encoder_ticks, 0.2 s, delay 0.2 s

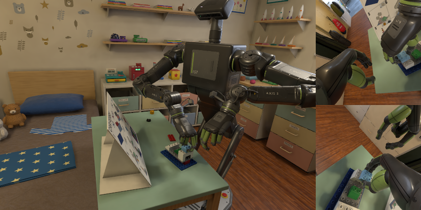R joints 57 10 -82 94 58 -57 0, 372 141 91, -1 0 -100, 16 99 0, 26, tips 15 26 124, 23 67 125, 7 67 125, -10 43 56, -22 42 51. L joints 48 76 -68 138 38 -64 61, 375 252 157, -1 0 -100, -99 15 1, 30, tips 15 -24 124, 23 -69 125, 7 -70 126, -10 -40 66, -22 -39 59. Torso joints 410. Base. Camera 977 558 553, -66 -67 -35, -72 69 4
2702,2157,1111,3115,2712,1405,2051,26,15,26,124,23,67,125,7,67,125,-10,43,56,-22,42,51,2590,2916,1278,3613,2478,1325,2741,30,15,-24,124,23,-69,125,7,-70,126,-10,-40,66,-22,-39,59,410,0,0,2048

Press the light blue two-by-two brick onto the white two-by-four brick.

2701,2157,1111,3113,2713,1406,2049,34,15,21,124,23,72,125,7,72,125,-10,42,56,-21,41,52,2590,2915,1278,3614,2478,1324,2742,30,14,-24,125,23,-69,125,7,-70,125,-10,-40,66,-22,-39,58,410,0,0,2048
